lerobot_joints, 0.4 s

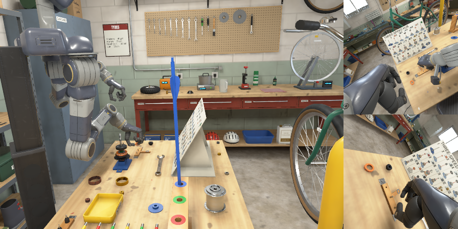R joints 74 -11 -123 94 -49 -86 50, 370 -7 905, 1 -23 -97, 99 -16 5, 6, tips 18 32 106, 18 62 108, 6 44 74, -10 41 66, -21 39 60. L joints 79 52 -68 116 84 -90 -9, 374 211 1112, -17 -20 -97, -75 66 -1, 5, tips 17 -33 106, 18 -61 108, 7 -44 74, -10 -40 66, -21 -39 60. Torso joints 710. Base. Camera -156 -1100 1393, 55 79 -26, 82 -58 -3
{"right_j1.pos": 74.4, "right_j2.pos": -11.2, "right_j3.pos": -122.8, "right_j4.pos": 93.9, "right_j5.pos": -49.0, "right_j6.pos": -85.8, "right_j7.pos": 50.2, "right_grip.pos": 6, "right_thumb_x.pos": 17.6, "right_thumb_y.pos": 32.3, "right_thumb_z.pos": 106.3, "right_index_x.pos": 18.0, "right_index_y.pos": 62.0, "right_index_z.pos": 107.6, "right_middle_x.pos": 6.4, "right_middle_y.pos": 43.7, "right_middle_z.pos": 74.0, "right_ring_x.pos": -9.6, "right_ring_y.pos": 40.6, "right_ring_z.pos": 66.2, "right_little_x.pos": -21.2, "right_little_y.pos": 38.9, "right_little_z.pos": 59.7, "left_j1.pos": 78.8, "left_j2.pos": 51.5, "left_j3.pos": -68.0, "left_j4.pos": 116.4, "left_j5.pos": 83.6, "left_j6.pos": -90.0, "left_j7.pos": -8.8, "left_grip.pos": 5, "left_thumb_x.pos": 17.3, "left_thumb_y.pos": -32.8, "left_thumb_z.pos": 106.3, "left_index_x.pos": 18.3, "left_index_y.pos": -61.3, "left_index_z.pos": 107.5, "left_middle_x.pos": 6.6, "left_middle_y.pos": -43.8, "left_middle_z.pos": 73.7, "left_ring_x.pos": -10.2, "left_ring_y.pos": -40.1, "left_ring_z.pos": 65.9, "left_little_x.pos": -21.1, "left_little_y.pos": -38.9, "left_little_z.pos": 59.7, "t1.pos": 709.9, "forward.pos": 0.0, "left.pos": 0.0, "turn_left.pos": 0.0}

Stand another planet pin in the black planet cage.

{"right_j1.pos": 75.6, "right_j2.pos": -12.4, "right_j3.pos": -122.4, "right_j4.pos": 91.3, "right_j5.pos": -49.9, "right_j6.pos": -83.4, "right_j7.pos": 50.4, "right_grip.pos": 6, "right_thumb_x.pos": 17.2, "right_thumb_y.pos": 32.4, "right_thumb_z.pos": 106.2, "right_index_x.pos": 18.0, "right_index_y.pos": 62.1, "right_index_z.pos": 107.7, "right_middle_x.pos": 6.4, "right_middle_y.pos": 43.7, "right_middle_z.pos": 74.1, "right_ring_x.pos": -9.7, "right_ring_y.pos": 40.6, "right_ring_z.pos": 66.3, "right_little_x.pos": -21.0, "right_little_y.pos": 38.7, "right_little_z.pos": 60.2, "left_j1.pos": 78.8, "left_j2.pos": 51.5, "left_j3.pos": -68.0, "left_j4.pos": 116.3, "left_j5.pos": 83.6, "left_j6.pos": -90.0, "left_j7.pos": -8.8, "left_grip.pos": 5, "left_thumb_x.pos": 17.3, "left_thumb_y.pos": -32.4, "left_thumb_z.pos": 105.8, "left_index_x.pos": 18.2, "left_index_y.pos": -61.3, "left_index_z.pos": 107.4, "left_middle_x.pos": 6.6, "left_middle_y.pos": -43.8, "left_middle_z.pos": 73.9, "left_ring_x.pos": -10.2, "left_ring_y.pos": -40.1, "left_ring_z.pos": 65.8, "left_little_x.pos": -20.8, "left_little_y.pos": -38.8, "left_little_z.pos": 59.8, "t1.pos": 709.9, "forward.pos": 0.1, "left.pos": 0.0, "turn_left.pos": 0.0}
